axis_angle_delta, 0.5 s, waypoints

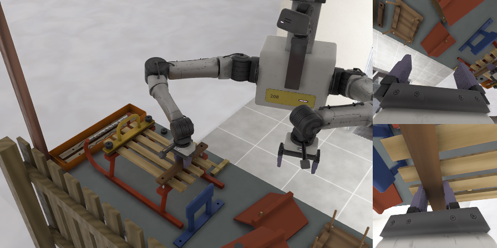R 463 -368 205, 0 0 -100, -37 -93 0, 35. L 599 63 436, 0 0 -100, 0 -100 0, 94. Base. Camera 1547 21 1298, -75 -26 -62, -31 95 -2

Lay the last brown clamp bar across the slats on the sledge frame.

right position: 0.0 0.0 -2.0; rotation: -0.04 -0.28 -0.96 0.8; gripper: 2.4
left position: 0.0 0.0 0.0
base: 0.0 0.0 0.0
